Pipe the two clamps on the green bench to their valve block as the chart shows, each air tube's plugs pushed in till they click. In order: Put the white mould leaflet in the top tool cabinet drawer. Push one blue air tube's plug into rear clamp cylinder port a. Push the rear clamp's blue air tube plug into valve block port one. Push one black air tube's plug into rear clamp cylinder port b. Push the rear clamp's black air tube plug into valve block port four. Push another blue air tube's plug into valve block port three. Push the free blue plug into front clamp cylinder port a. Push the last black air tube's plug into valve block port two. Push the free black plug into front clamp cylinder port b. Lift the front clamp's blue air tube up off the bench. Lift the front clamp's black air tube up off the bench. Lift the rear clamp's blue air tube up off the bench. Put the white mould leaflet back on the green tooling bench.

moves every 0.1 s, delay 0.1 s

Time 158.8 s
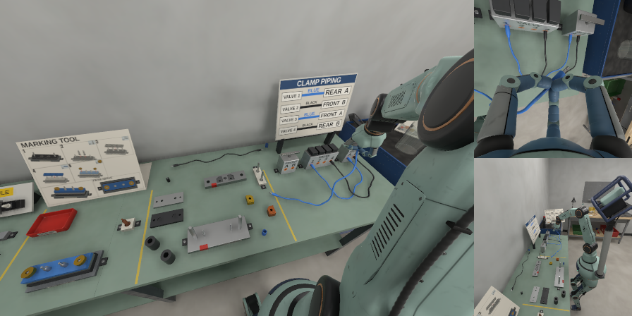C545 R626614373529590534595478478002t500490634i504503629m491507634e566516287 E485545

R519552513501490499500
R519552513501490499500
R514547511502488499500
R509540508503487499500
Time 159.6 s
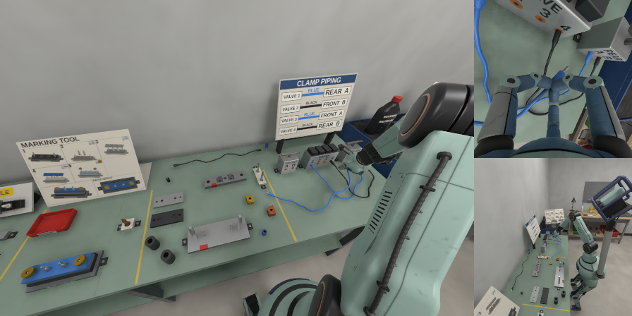C545 R633647380515587548596476513001t500491634i504503629m491507634e583532303 E485545

R495512500503486499500t500507495i496497498m509493492
R498504501502493499500
R499501501501498500500m510493492
R500500500t500508495
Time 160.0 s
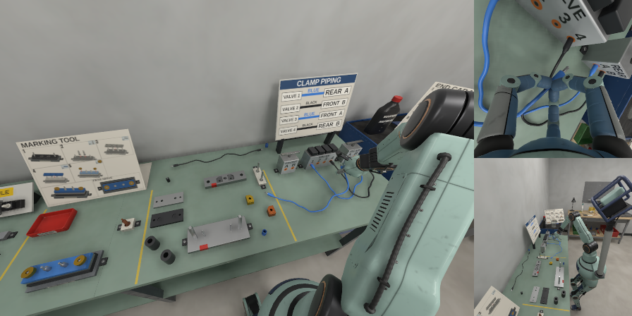C545 R632650380509585552594475525001t500490634i504503630m491507634e586533303 E485545

hold
hold
hold
R496505500502492500500
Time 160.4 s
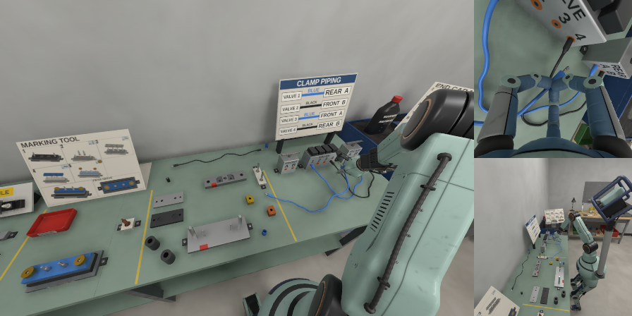C545 R632650380509585552594475525001t500491634i504503630m491507634e586533303 E485545

R492511499504484500500
R491514498504481499500
R491513498504481499500
R490513498505481500500
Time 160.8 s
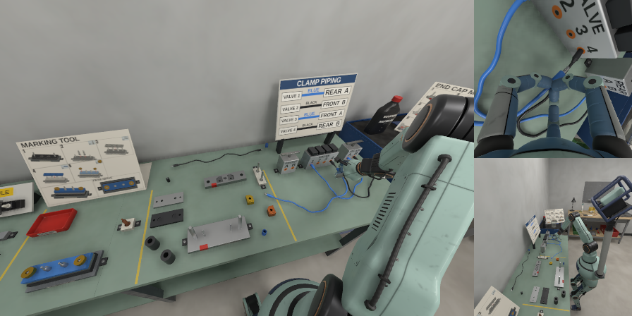C545 R628654380498582557586472543002t500491634i504503630m491507635e589536304 E485545

R491511499505482500500
R495507500503489500500
R498503502
hold
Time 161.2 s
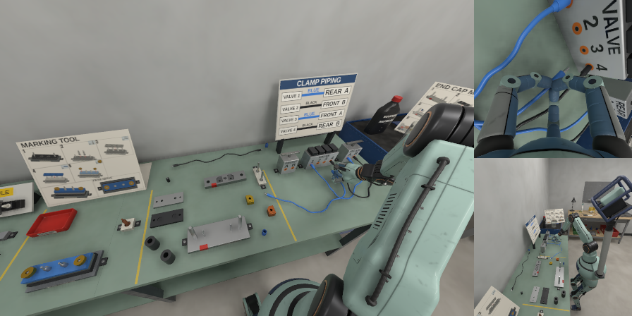C545 R625658380486579560575469558002t500491634i504503630m491507635e594540305 E485545

hold
hold
hold
R497499509498500499500
R494498518497500499500
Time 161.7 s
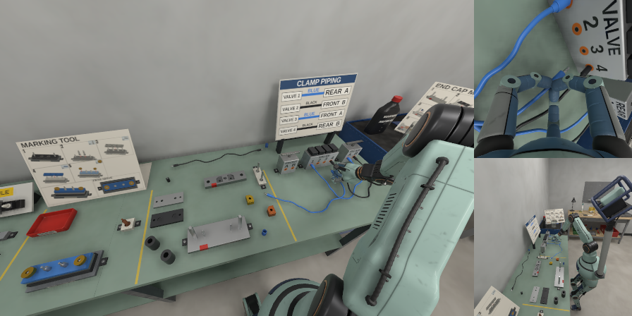C545 R625658381486579559575470558002t500491634i504503630m491507635e593541306 E485545

R492497522497500499500
R493497520497501499500
R495498515
R497500510
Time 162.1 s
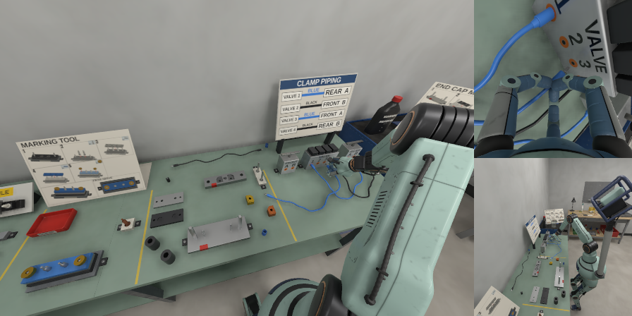C545 R622657389487582556575471559002t500491634i504503630m491507635e590542309 E485545

R499501506
R500502505
R501502504
R501502504
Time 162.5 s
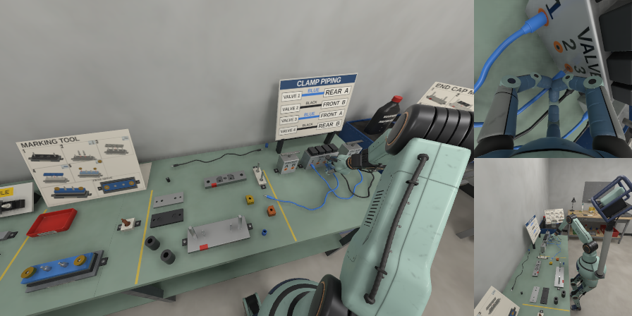C545 R622658392487582556575471559001t500491634i504503630m491507634e590543311 E485545

hold
Rt500508494i495497497m510492491
Rt500509493i494496496m511492490
Rt500510492i493496495m513491489
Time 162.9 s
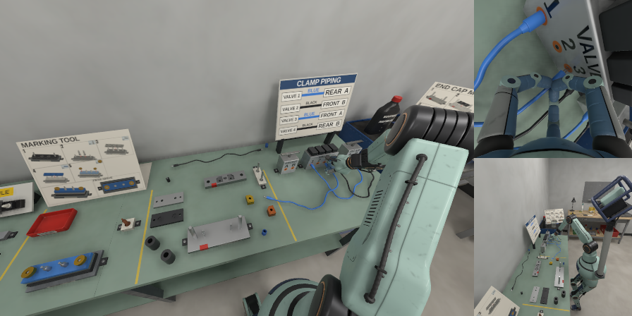C545 R622658392488582556576471559001t500490634i504503630m491507634e590544311 E485545

Ri493495495
hold
R499500502t500511492i492495494m514490488
R498499504503500501500i491495493m514490487
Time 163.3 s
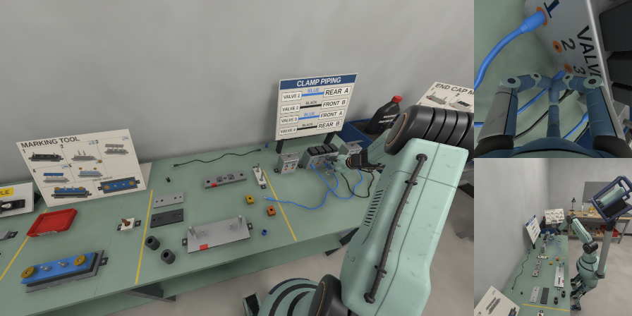C545 R622658392488582556576471559001t500490634i504503630m491507634e590544311 E485545

R498499506506499502500t500512491m515490487
R498499507508499502500
R498499508509500502500
R498499509508500502500
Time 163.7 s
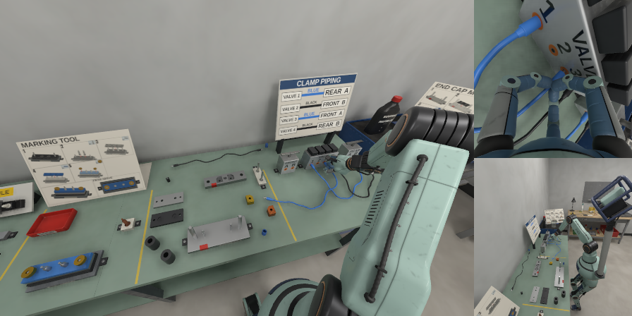C545 R621657394485575564576467556001t500490634i504503629m491507634e591545311 E485545

R497500510507500501500
R497500512
R497501512
hold
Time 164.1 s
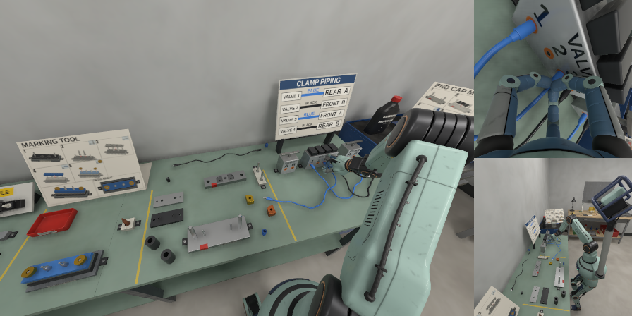C545 R621657396485572568577465553001t500490634i504502629m490506634e592545312 E485545

R498500508
R499500505
R499500502
R500500500
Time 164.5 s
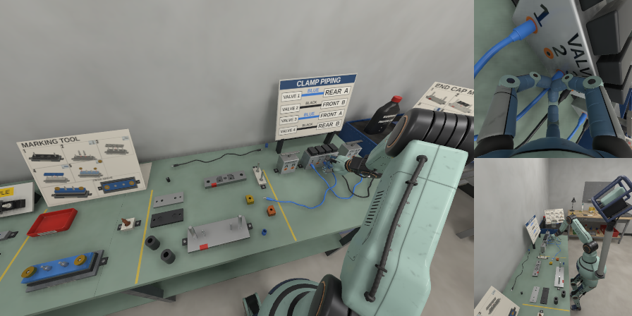C545 R621657395485572568577465553001t500490634i504502629m490506634e592545311 E485545

R500500498501499501500
R500500498
hold
Rt500509493i495496496m512492490
